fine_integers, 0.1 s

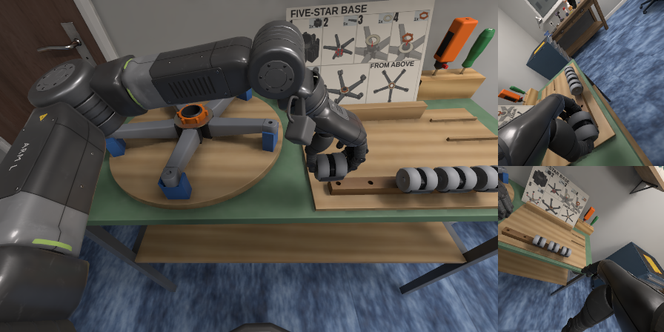R 327 -362 254, 1 0 -100, 100 0 1, 96, tips 15 -12 123, 21 106 124, 4 106 125, -13 107 122, -28 104 102. L 458 6 123, 5 2 -100, -35 94 0, 45, tips 16 -18 124, 21 -77 125, 4 -78 125, -12 -77 122, -27 -73 110. Base. Head 22 39. Camera 160 29 432, 60 29 -74, 36 -93 -7
32734,-36177,25397,22211,22183,75,9600,1496,-1205,12306,2111,10567,12423,396,10634,12532,-1254,10670,12162,-2815,10437,10222,45785,577,12293,-5431,30429,186,4483,1645,-1765,12440,2063,-7740,12515,370,-7756,12529,-1240,-7721,12165,-2728,-7317,10962,0,0,0,3799,6757

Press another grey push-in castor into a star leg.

32750,-36129,25399,22213,22184,62,9600,1492,-1200,12307,2112,10562,12425,393,10631,12533,-1256,10666,12164,-2816,10434,10224,43711,6011,13297,-5434,30539,205,2998,1866,-5647,11117,2022,-5466,11939,421,-6415,12154,-1197,-7281,12094,-2720,-7301,10962,1,2,-2,3792,6754
